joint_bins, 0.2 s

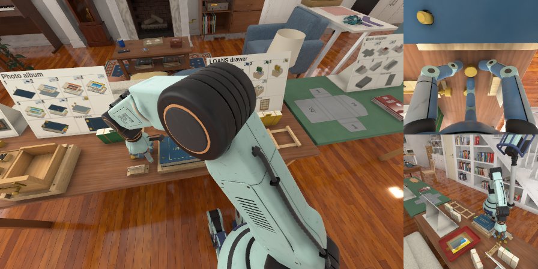R joints -45 33 87 -9 53 -99, 372 390 855, -1 0 -100, -86 51 0, 36, tips 0 -26 147, 22 13 147, -23 13 147. Torso joints 183. Base. Head -10 55. Camera 49 197 1421, 57 -10 -82, -17 -98 0

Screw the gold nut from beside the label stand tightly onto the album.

128 128 128 128 128 128 50 128 130 128 127 127 128 129 128 128 128 128 128 128 128 128
